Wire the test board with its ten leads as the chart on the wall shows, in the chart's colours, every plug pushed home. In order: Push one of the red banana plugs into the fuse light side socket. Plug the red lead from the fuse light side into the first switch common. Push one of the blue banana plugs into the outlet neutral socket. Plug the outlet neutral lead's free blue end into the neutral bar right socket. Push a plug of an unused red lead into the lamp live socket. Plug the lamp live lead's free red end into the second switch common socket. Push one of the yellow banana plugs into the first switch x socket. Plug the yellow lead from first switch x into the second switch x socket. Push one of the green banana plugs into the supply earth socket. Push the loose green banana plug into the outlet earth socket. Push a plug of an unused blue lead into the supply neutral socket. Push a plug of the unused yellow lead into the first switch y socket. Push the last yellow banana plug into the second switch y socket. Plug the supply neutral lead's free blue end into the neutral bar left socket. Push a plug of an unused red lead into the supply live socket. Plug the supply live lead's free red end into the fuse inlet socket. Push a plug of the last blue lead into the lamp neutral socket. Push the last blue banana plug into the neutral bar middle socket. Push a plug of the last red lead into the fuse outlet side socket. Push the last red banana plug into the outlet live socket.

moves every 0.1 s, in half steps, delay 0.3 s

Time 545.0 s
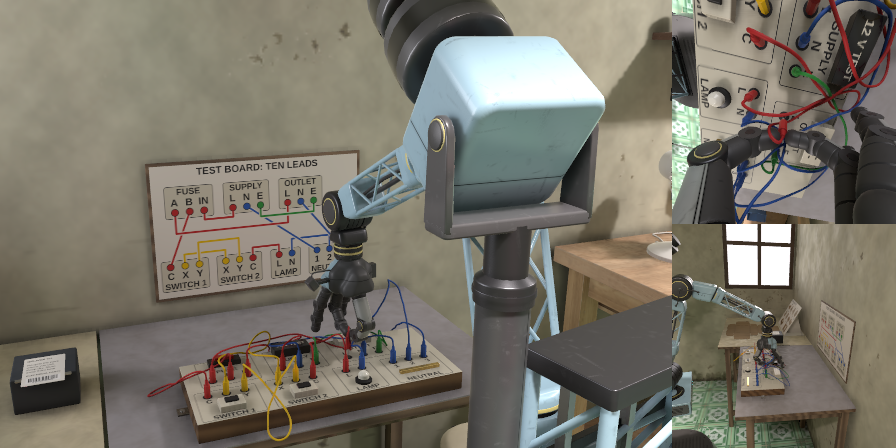C516 R510650566502600498449503586004t500484659i530596676m500511662r470595676e557537473

R500502500501500501500
R500504500
R500506500501500501500
R500508500
R500510500
R500510500
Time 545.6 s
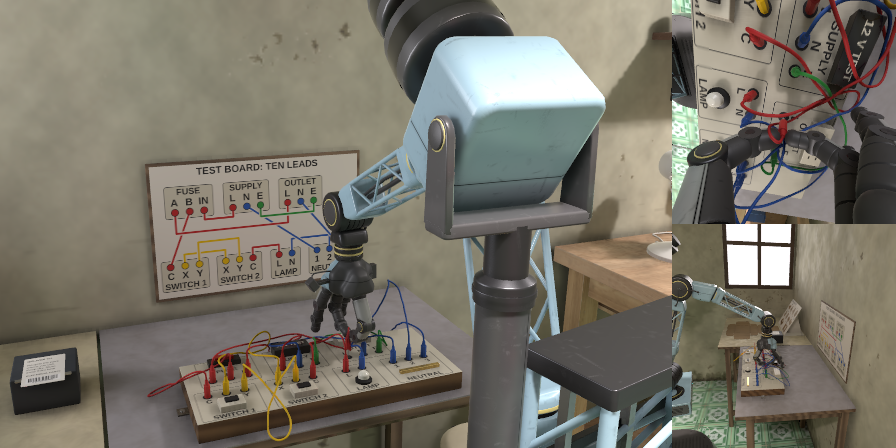C516 R510651566502600499449502586004t500484659i530596676m500511662r470595676e557537472

R500508500
R500506500
hold
hold
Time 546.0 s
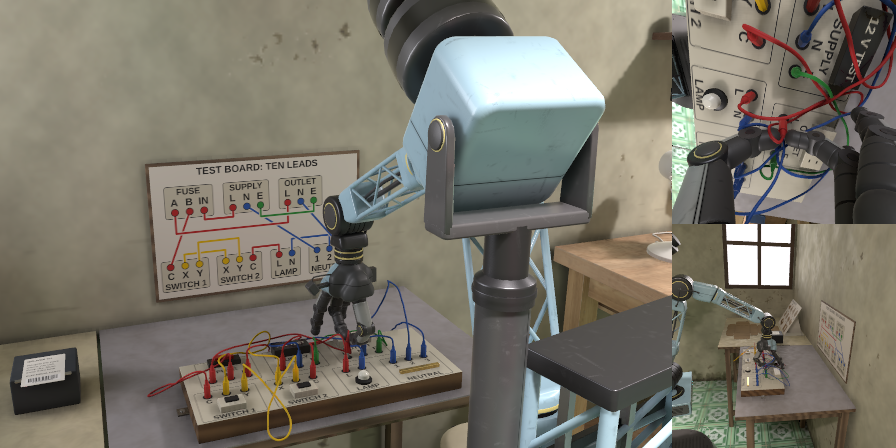C516 R510652566501600499449502586004t500484659i530596676m500511662r470595676e557537473

hold
R500506500
R500510500
R500512500
R500514500
R500514500
